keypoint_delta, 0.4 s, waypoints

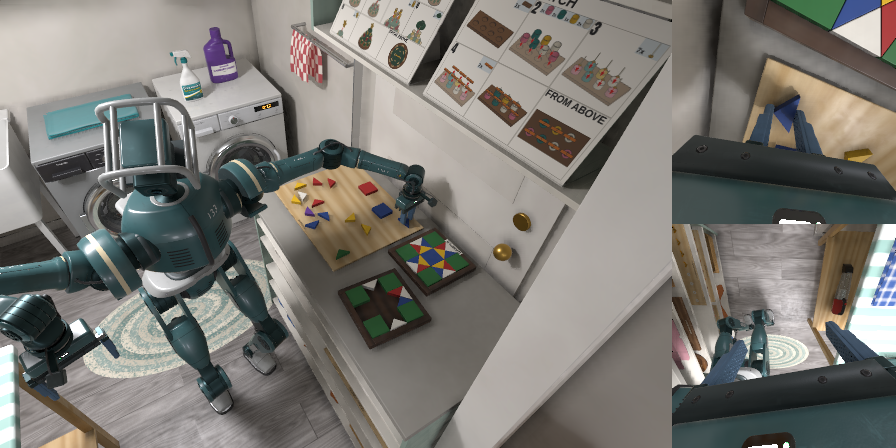R -507 785 347, 0 100 0, -70 0 -71, 110. L 271 1066 1070, -1 100 1, -77 0 -64, 29. Base. Camera 1099, 0 72 70, 100 0 0

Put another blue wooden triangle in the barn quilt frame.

L492470469503500504498500497 B500500500
